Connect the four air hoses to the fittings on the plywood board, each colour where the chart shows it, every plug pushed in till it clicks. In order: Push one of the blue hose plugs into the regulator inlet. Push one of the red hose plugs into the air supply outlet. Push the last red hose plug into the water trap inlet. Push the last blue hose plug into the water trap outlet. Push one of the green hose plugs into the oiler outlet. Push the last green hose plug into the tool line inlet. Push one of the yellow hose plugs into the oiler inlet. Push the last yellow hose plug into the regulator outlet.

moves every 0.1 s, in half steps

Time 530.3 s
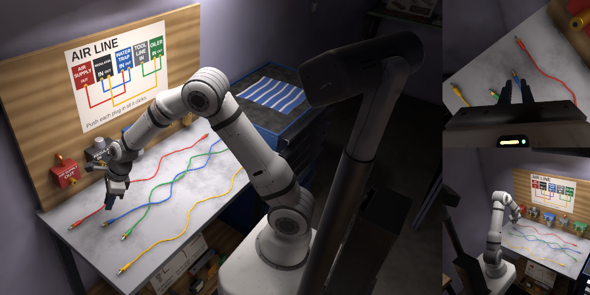C537 R418721454468594488463500593023e499599439

R496524497500470500500
R497526499500468500500
R499524498500470500500
R499520498500472500500
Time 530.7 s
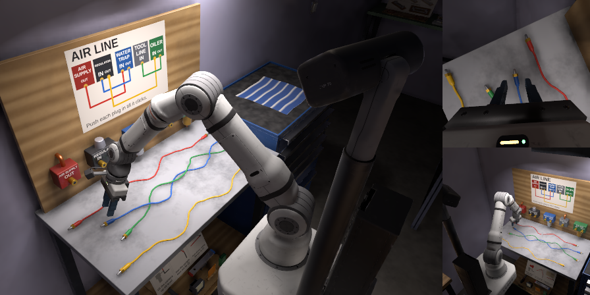C537 R418726454472594481444500583038e496603442

R500518500500478500500
R501516502500482500500
R500514500500490500500
R500512500500494500500
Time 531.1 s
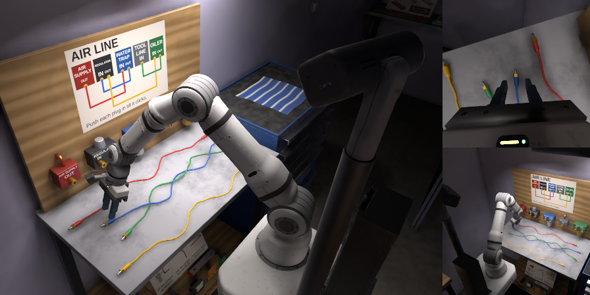C537 R418729454474594478435500576038e493606444

hold
R500502500
hold
hold
R500514500
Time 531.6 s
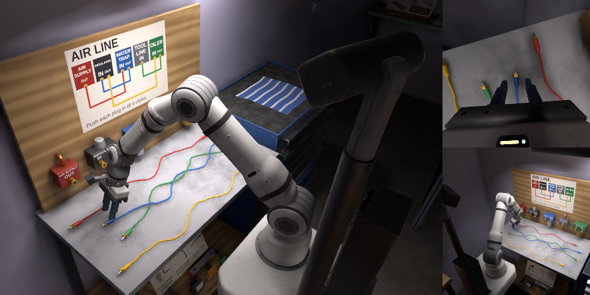C537 R418730454474594478434500575038e492607444

R500528500500502500500
R500536500
R501536497500502500500
R502530499
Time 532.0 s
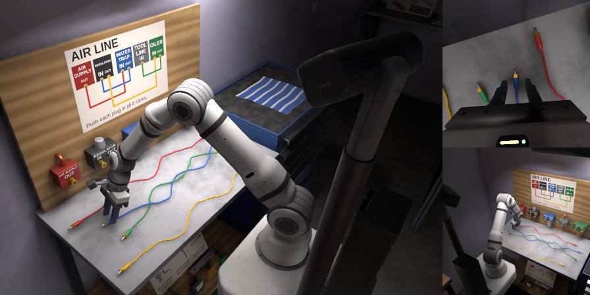C537 R418736454474594478435500576038e490610445

R502526499
R500520500
R498512501
R500506500
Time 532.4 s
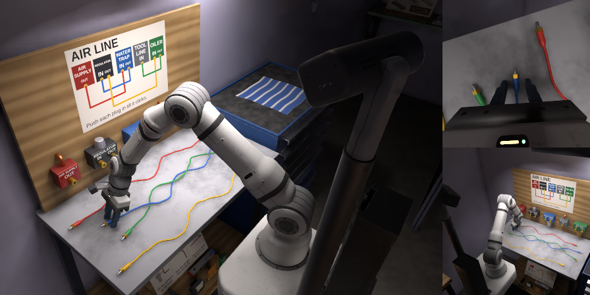C537 R418740454474594478435500576038e488612446

R500506500500500500462
hold
hold
hold
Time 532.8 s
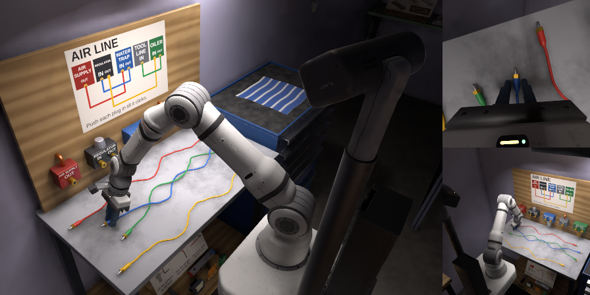C537 R418740453474594478435500576019e488612446

hold
hold
hold
hold
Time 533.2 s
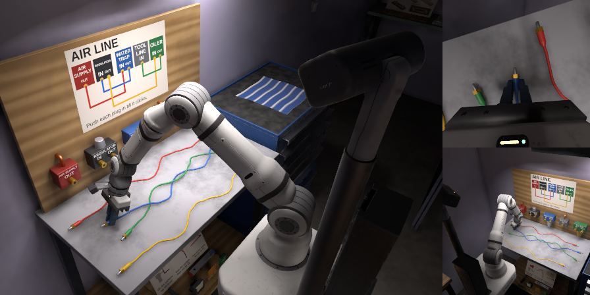C537 R418740454474594478435500576012e488612446

R498492501500506500500
R499478503500512500500
R501460502500522500500
R505448502500530500500
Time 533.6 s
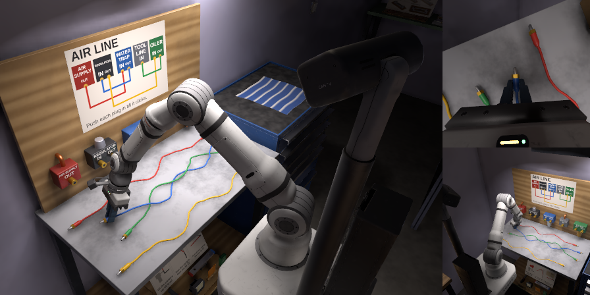C537 R418735454472594481445500583012e490609445

R504442503500536500500
R504440505500538500500
R504440507500538500500
R504442509500538500500
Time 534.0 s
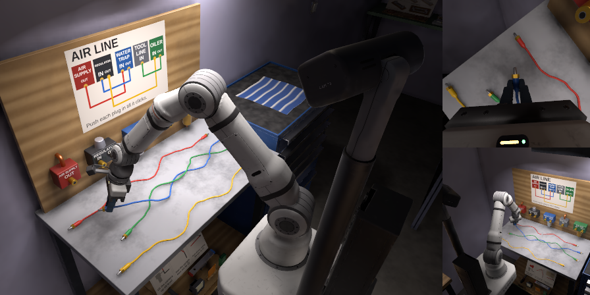C537 R419723455467594489469500595012e497601440

R503444512500540500500
R506446513500540500500
R507448519500540500500
R505450524499540498500
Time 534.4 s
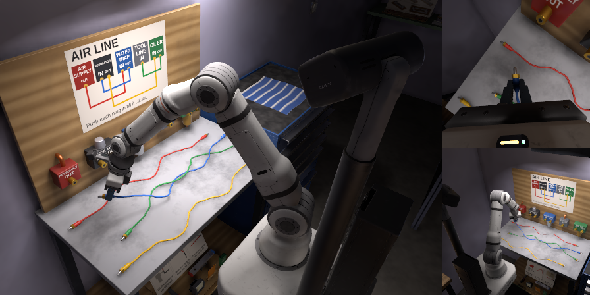C537 R420712458465594499497500600012e505594437

R507456532499540498500
R509464540502540499500
R508478549502540499500
R507490555500540500500
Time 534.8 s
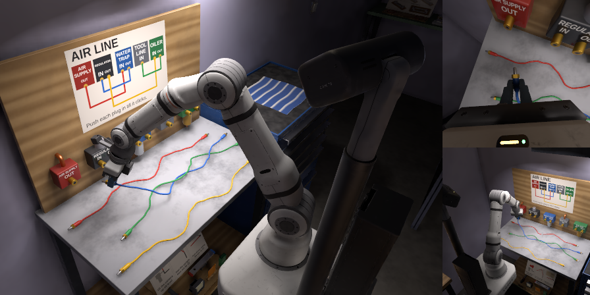C537 R421705467467594508525500597012e509592436

R503502556500540500500
R499508558500540500500
R492512553500538500500
R490516547500534500500
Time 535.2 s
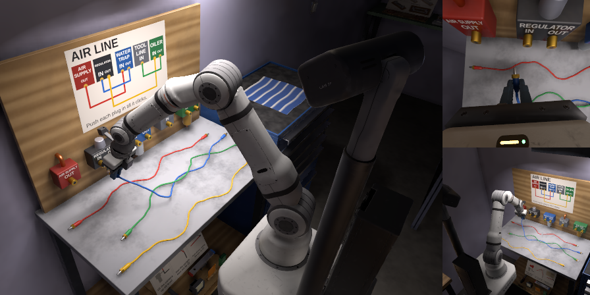C537 R420707479470594517551501586012e506594440

R487516537502526499500
R485514529502520499500
R486512522
R489512519501504502500
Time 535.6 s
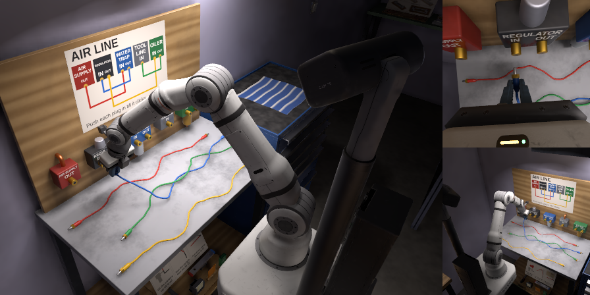C537 R418710484473594521560500580012e502598443

R494508510
R497502504
hold
hold
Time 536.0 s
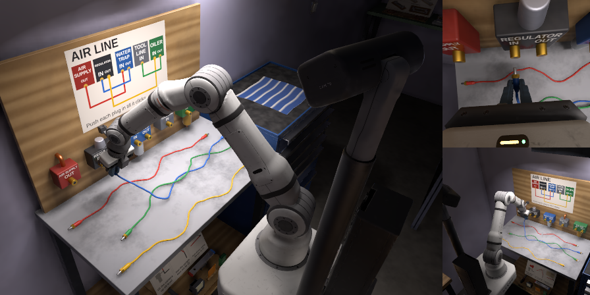C537 R417711485472594521561500580012e501599444

R493498508497500499500
R486498516496502497500
R482500518
R485500514
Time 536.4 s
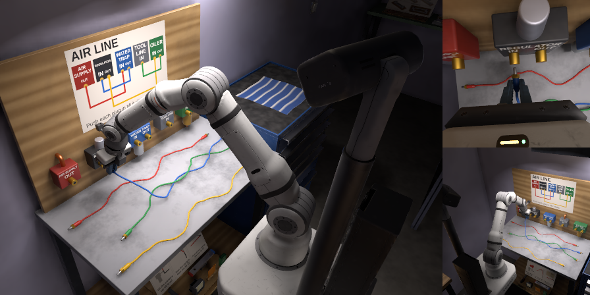C537 R414711488474594520561501579012e499601445

R486498511
R484498512
R481498516
R476500519
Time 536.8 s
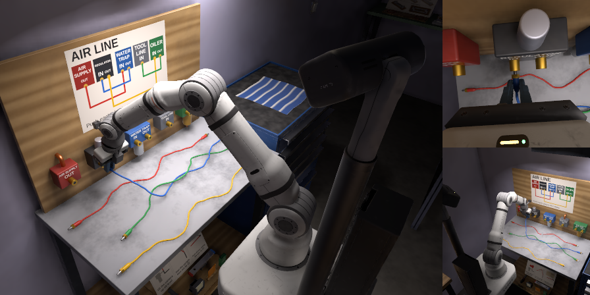C537 R411711490474595519561500579012e497603447

R472500520
R469500524
R474500519
hold
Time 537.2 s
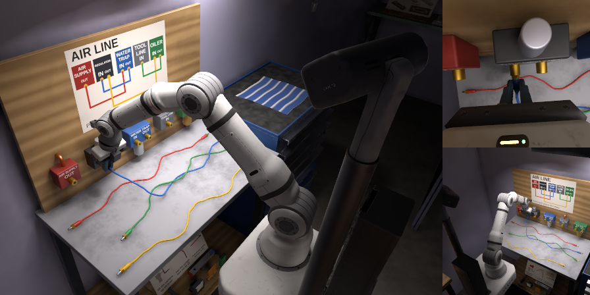C537 R410711492477596518561500579013e495606448

hold
hold
R488498508
R496498502
R502498499
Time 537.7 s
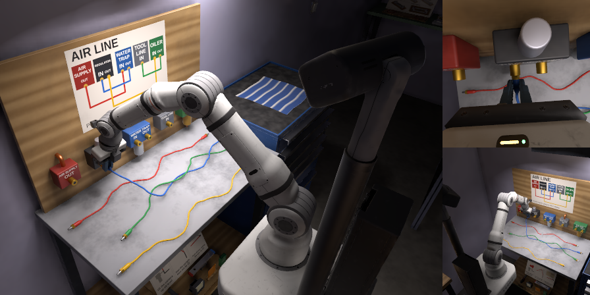C537 R410711492475595519561500579012e496605448

R503498496
R505498496
hold
hold
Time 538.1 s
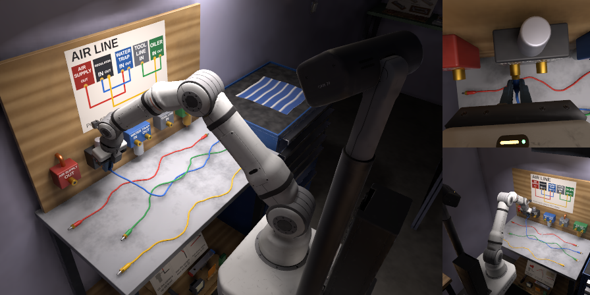C537 R410711492473594520561501579012e496604447

R505498496499500498518
hold
hold
R502496499
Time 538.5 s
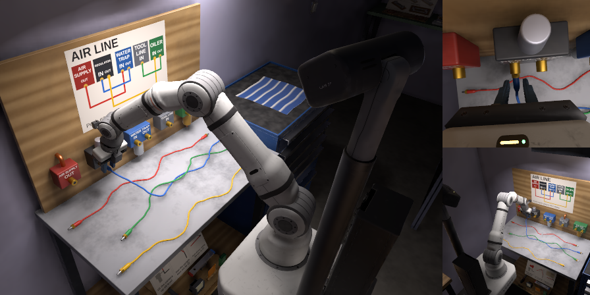C537 R410711491474595520561500579030e496604447

hold
hold
R503492496
R509476491500498500500
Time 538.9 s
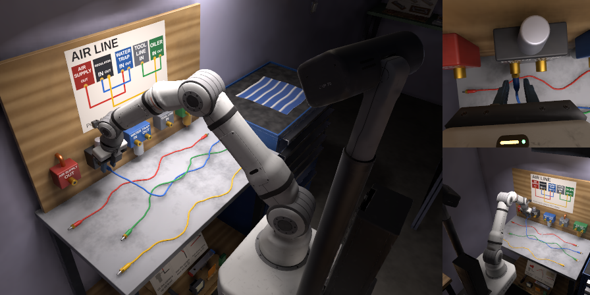C537 R411710491474595519561500579030e497604447

R512464483501490502500
R511458477501478502500
R504460467500468500507
R494466456499464498500
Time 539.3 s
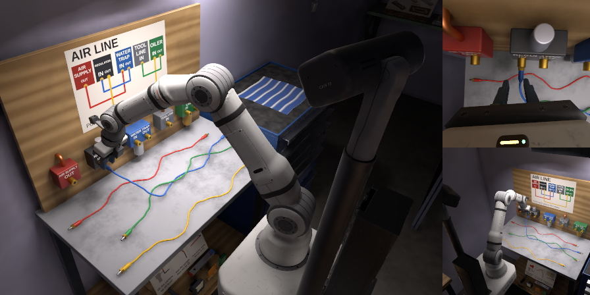C537 R412702485471594515547500588035e502599444

R486478449500462500500
R479486448500462500500
R475494448498460501500
R473500449498460501500
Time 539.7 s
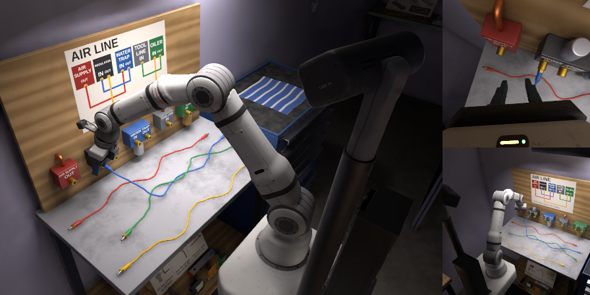C537 R408699475467594506521501598037e502597441

R473502449500460500500
R473500449500462500500
R474500451498462501500
R474506452498462501500
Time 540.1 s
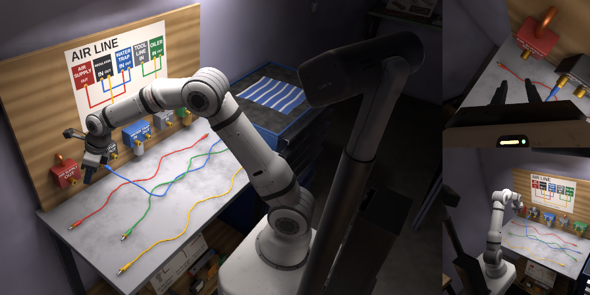C537 R402700464467594497493501600037e499599439

R473512453501460502500
R473518453501460502500
R473524458498462501500
R475534463498462501500
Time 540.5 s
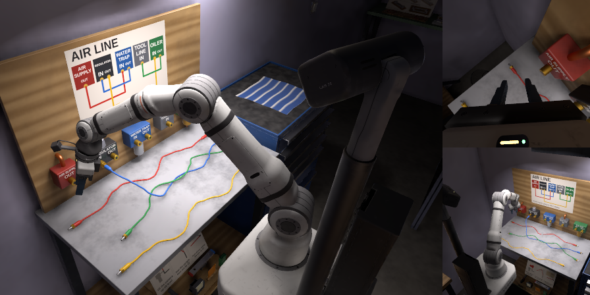C537 R397704455469594488465501594037e494603438

R477542471500462500500
R480548477500462500500
R484550481498462501500
R485554487499460503500
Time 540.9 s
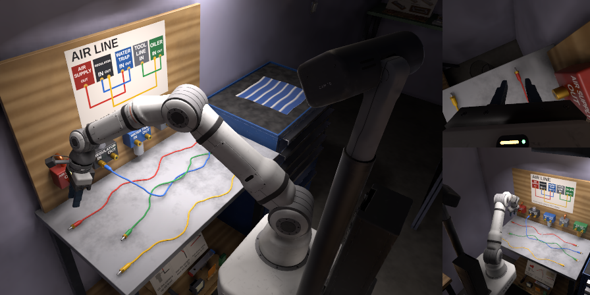C537 R393714450473594479441501581037e487611439

R489556492501462502500
R491552495500468500500
R493546499500472500500
R495540503498478501500
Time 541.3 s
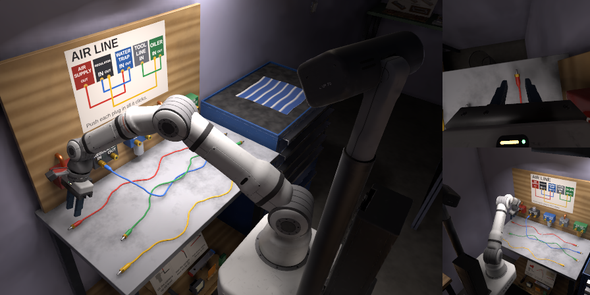C537 R391725449478594474424501565037e480620442

R496534502499486503500
R498526501501494502500
R501518502
hold
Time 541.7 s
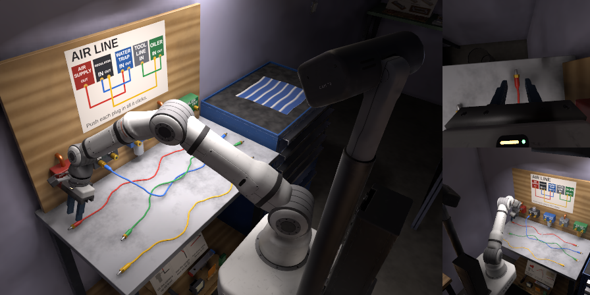C537 R390730450479594473421500561037e478624443

R499502503500500500500
hold
hold
R502512499
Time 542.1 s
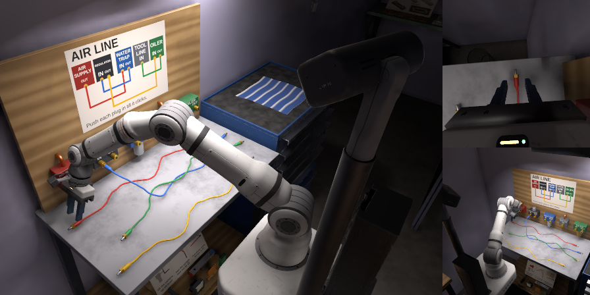C537 R390730450479594473421500561037e478625443

R502526499
R503536501
R501536502500498500500
R501532502
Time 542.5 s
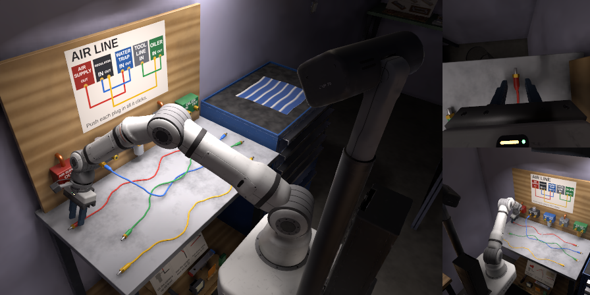C537 R391737450479594472420500561037e476628444

R500526500
R500520500
R500512500
hold
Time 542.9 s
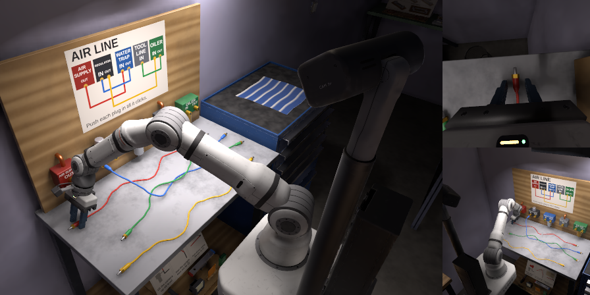C537 R391740450479594472420500561037e475630444

R500504500
R500504500500500500462
hold
hold
hold
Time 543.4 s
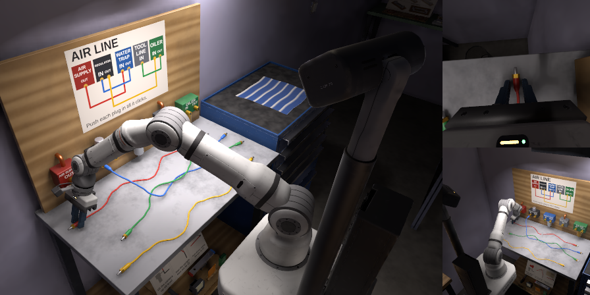C537 R391740450479594472420500561020e475631444

hold
hold
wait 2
R502494499500506500500
R504484498500512500500
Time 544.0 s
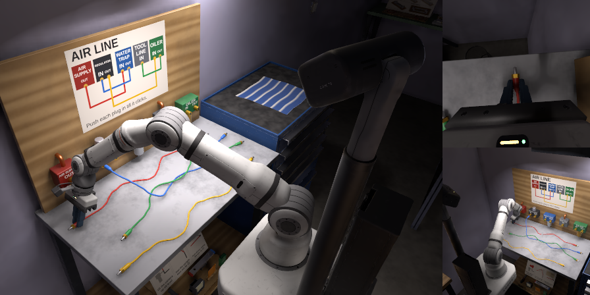C537 R391740450479594472421500562012e475630444

R505472496500520500500
R507464496500528500500
R507462496500534500500
R507460496500536500500
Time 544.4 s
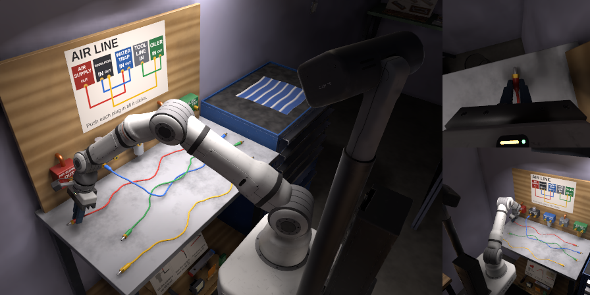C537 R392734450474594477434500575012e479623442

R509460496500536500500
R509460496500538500500
R507460496499538498500
R507462496499538498500
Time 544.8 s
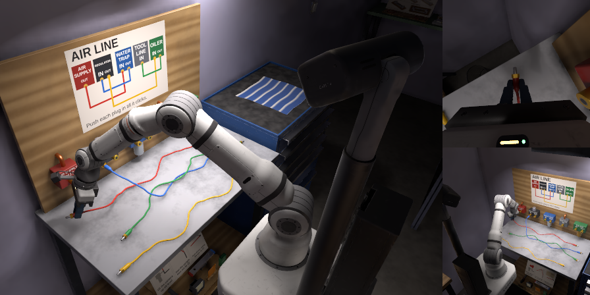C537 R394726449469594484457501590012e484614438

R508462498502538499500
R510462497502538499500
R510462497500538500500
R511464499500538500500
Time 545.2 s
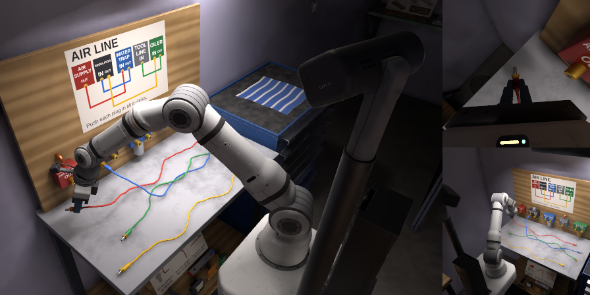C537 R395718448466594494483500599012e488608435

R510464502500538500500
R512464501500538500500
R514464502500538500500
R516464506500538500500
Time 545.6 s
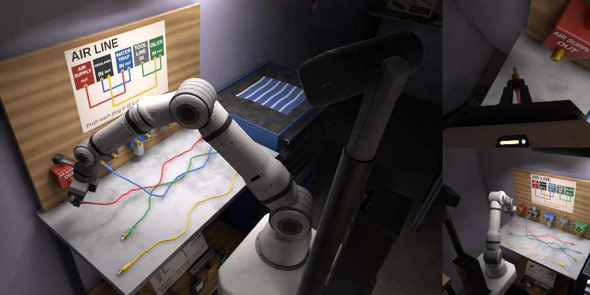C537 R398711449465594503510500599012e493602431

R521472512499540498500
R522482518499540498500
R519494526500538500500
R513504531502536499500
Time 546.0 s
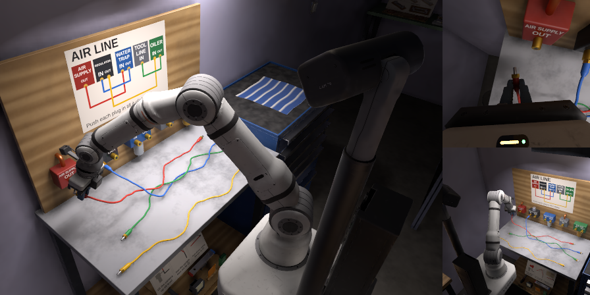C537 R402706452468594512537501593012e497599430

R502510532502534499500
R494514529500532500500
R491512522500526500500
R489510519500520500500
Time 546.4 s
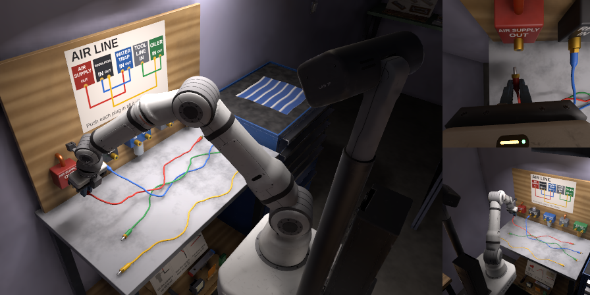C537 R401709458472594519557501582012e494602431

R487510515
R489510514500504500500
R494506510
hold
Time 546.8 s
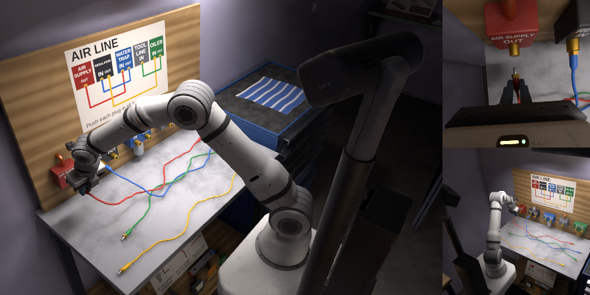C537 R399711461473594520561500580012e491604433

hold
hold
hold
R491500509499502498500
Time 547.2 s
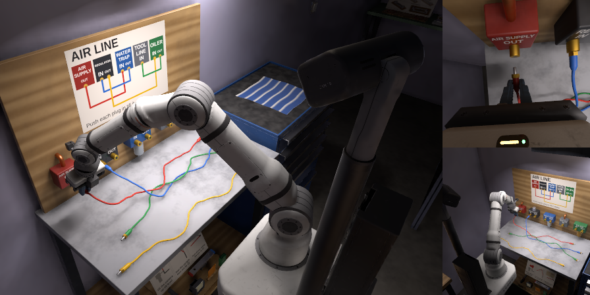C537 R399711461473594520561500580012e491604432

R483500515496502497500
R480500519496502497500
R485500514
R486498511
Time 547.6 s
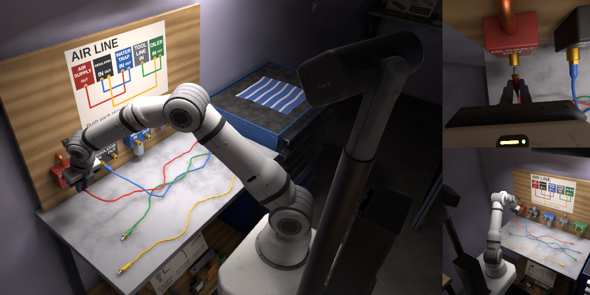C537 R395711464475595519562501579012e488608434

R484500512
R481500516
R476500519
R472500520
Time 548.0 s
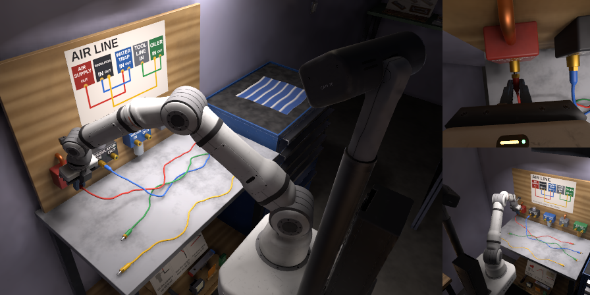C537 R393711466476595518562500579012e486610436

R471500523
R476502519
R477500518
hold
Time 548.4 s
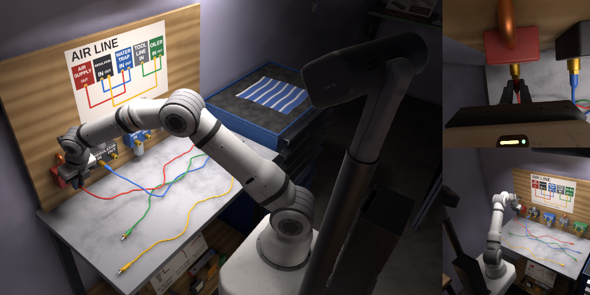C537 R391711467477596518562500579012e484613437

hold
R488500508
R496500502
R502500499
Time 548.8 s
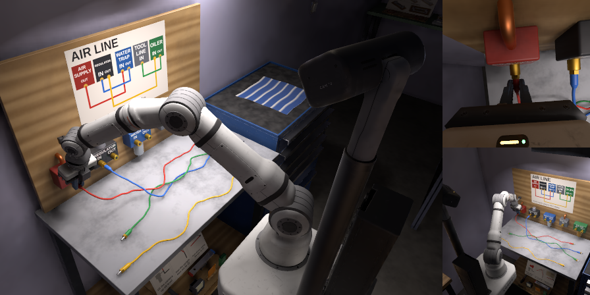C537 R391711467475595519562501579012e485612436

R505498496
hold
hold
R505498496500500500518
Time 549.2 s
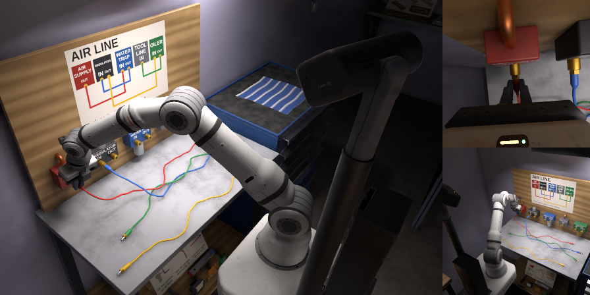C537 R391711467474595519562501579012e486611436

hold
hold
hold
hold
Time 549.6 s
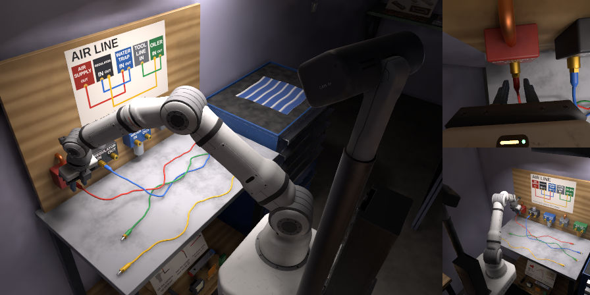C537 R392711467474595519562501579030e486610436

hold
R502496499
R507482496
R517464494
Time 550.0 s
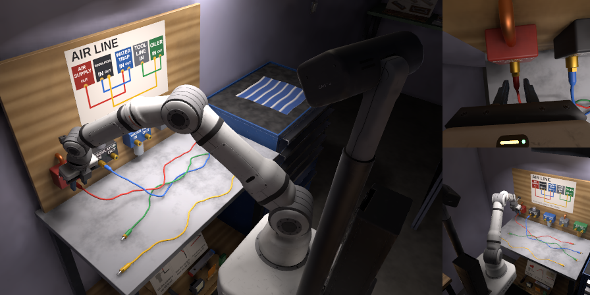C537 R393709466474595519562501579030e487609436

R535446503500506500500
R554440520500512500500
R567458550500520500500
R574480573502524499507
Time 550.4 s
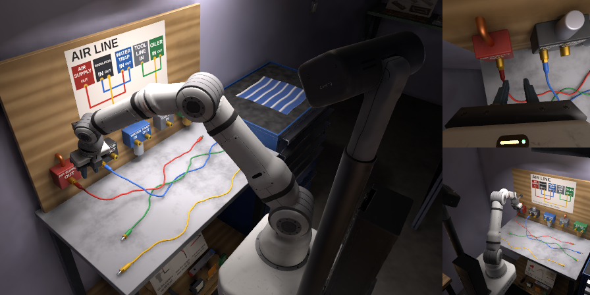C537 R404699473476595522569501572030e496601436

R575496586502528499500
R576498587500528500500
R577500589500530500500
R577498589502530499500
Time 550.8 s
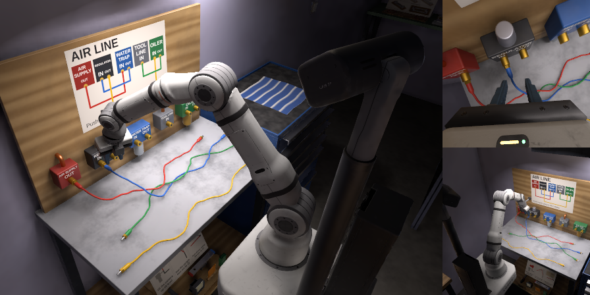C537 R420699491481595526583501556037e504596442

R576500587502530499500
R574498588502530499500
R577500589500530500500
R575500590500530500500
